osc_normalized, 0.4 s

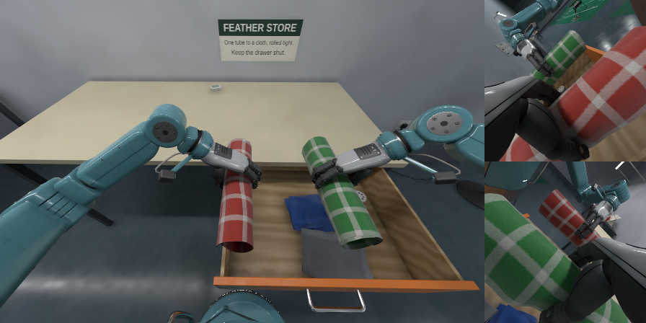R 424 -239 903, 0 15 -99, 0 99 15, 70, tips 15 0 124, 21 85 125, 4 85 126. L 424 12 903, 0 -14 -99, 1 99 -14, 69, tips 15 -5 124, 21 -89 125, 4 -90 125. Base. Head 0 49. Camera 185 0 1268, 66 0 -75, 0 -100 0

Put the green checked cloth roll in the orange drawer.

[0.000, 0.000, 0.000, 0.000, 0.000, 0.000, -0.14, 0.000, 0.000, 0.000, 0.000, 0.000, 0.000, 0.000, 0.000, 0.000, 0.000, 0.000, 0.000, 0.000, 0.000, 0.000, -0.13, 0.000, 0.000, 0.000, 0.000, 0.000, 0.000, 0.000, 0.000, 0.000, 0.000, -0.017, 0.001, 0.000, 0.000]
